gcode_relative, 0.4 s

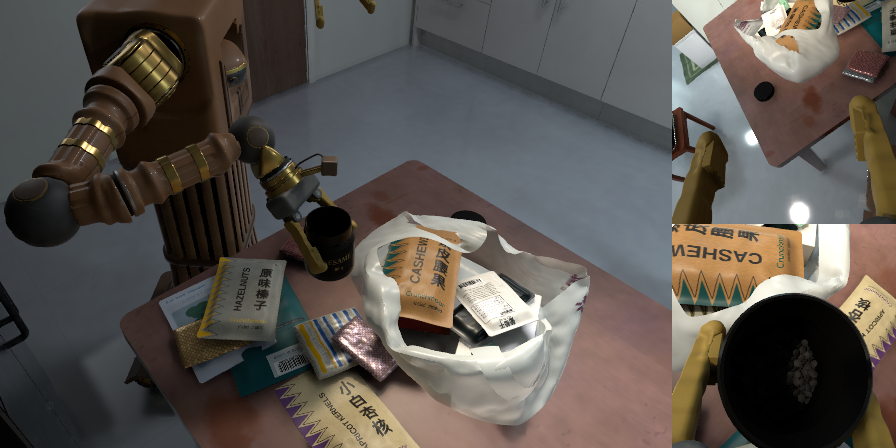R 391 -453 189, 60 -26 -76, -39 -92 1, 90. L 377 63 369, 41 -72 -56, -90 -40 -15, 100. Camera 447 -1068 787, -6 74 -67, 100 8 0

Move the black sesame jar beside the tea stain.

T1 G91 G1 X23.0 Y92.8 Z6.1 A0.0 B-0.3 C14.0 S80.3
T2 G91 G1 X11.1 Y-18.5 Z-27.3 A-0.8 B0.8 C-4.1 S100.0
